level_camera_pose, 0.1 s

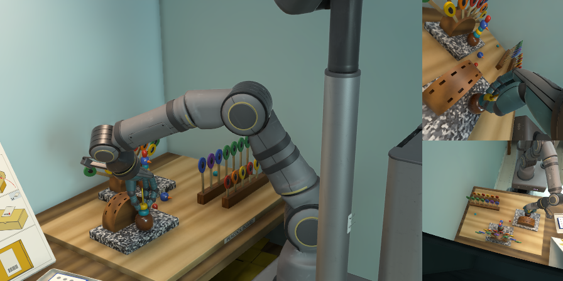R -177 613 1227, 0 100 0, 59 0 81, 14, tips 12 26 104, 18 53 105, 3 53 104. Base. Camera 717, -1 35 94, 100 2 0
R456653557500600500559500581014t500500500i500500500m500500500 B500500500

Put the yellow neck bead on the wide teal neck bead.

R456653557500600500559500581000t501504500i500498499m500498499
